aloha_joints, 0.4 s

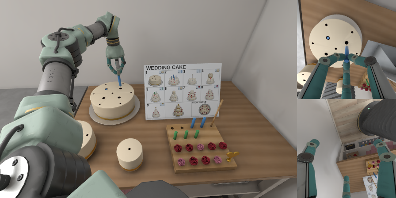R joints -17 130 28 110 -83 99 94, 386 -350 358, 0 0 -100, 0 100 0, 142, tips 0 -82 147, 71 41 147, -71 41 147. L joints 111 63 -114 48 -117 114 -54, 483 637 223, 0 -1 -100, 100 1 0, 8, tips 0 12 146, 10 -6 146, -10 -6 146. Torso joints 361. Base. Head 42 40. Camera 88 58 606, 57 51 -64, 67 -74 0
[1.937, 1.095, -1.982, 0.829, -2.041, 1.987, -0.944, 0.06, 0.000, 0.012, 0.146, 0.010, -0.006, 0.146, -0.010, -0.006, 0.146, -0.296, 2.268, 0.496, 1.925, -1.443, 1.731, 1.632, 1.00, 0.000, -0.082, 0.147, 0.071, 0.041, 0.147, -0.071, 0.041, 0.147, 0.361, 0.000, 0.000, 0.000, 0.732, 0.697]

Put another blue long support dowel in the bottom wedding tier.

[1.877, 1.074, -1.966, 0.748, -2.011, 1.939, -0.977, 0.00, 0.000, 0.001, 0.139, -0.004, 0.003, 0.137, 0.004, 0.003, 0.136, -0.294, 2.267, 0.496, 1.927, -1.443, 1.732, 1.633, 1.00, 0.000, -0.082, 0.147, 0.071, 0.041, 0.147, -0.071, 0.041, 0.147, 0.361, 0.000, 0.000, 0.000, 0.729, 0.698]
